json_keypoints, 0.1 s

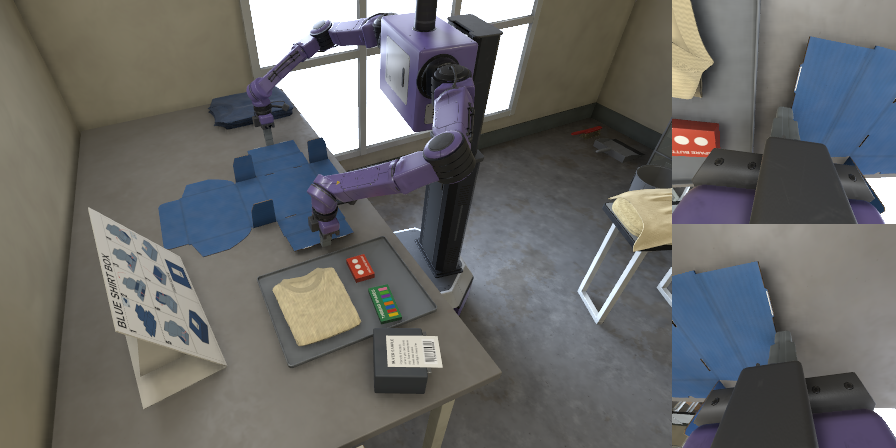R 539 -306 27, -2 14 -99, 14 -98 -14, 0. L 447 315 25, 2 -14 -99, 14 -98 14, 0. Base. Camera 593 1207 894, -15 -73 -66, -97 24 -5
{"right": {"points": [541.2, -322.3, 145.6, 537.7, -296.0, 28.2, 540.6, -315.6, 25.4]}, "left": {"points": [444.7, 331.7, 143.7, 448.7, 305.5, 26.3, 445.9, 325.1, 23.5]}, "base": [0.0, 0.0, 0.000]}

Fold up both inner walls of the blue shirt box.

{"right": {"points": [542.6, -328.6, 163.6, 535.8, -280.8, 53.0, 539.4, -304.3, 45.4]}, "left": {"points": [443.9, 339.2, 162.7, 450.5, 293.7, 51.4, 447.7, 312.5, 45.3]}, "base": [-0.1, 0.0, 0.001]}
